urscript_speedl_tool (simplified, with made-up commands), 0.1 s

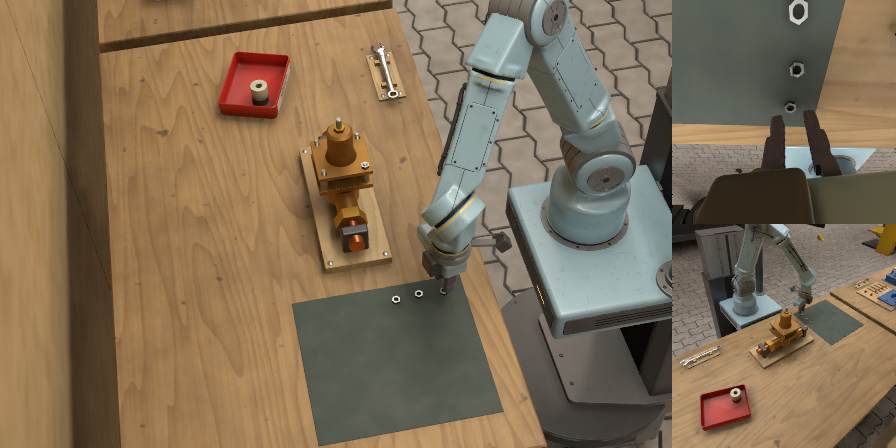R 121 1442 1062, -1 100 0, -43 -1 91, 20. Base. Camera 1480, -4 77 64, 100 5 0

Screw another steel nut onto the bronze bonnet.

speedl(in_tool([-0.001, -0.001, 0.018, 0.04, 0.01, -0.04]), a=5)
rq_move(183)
set_base([0.000, 0.000, 0.00])
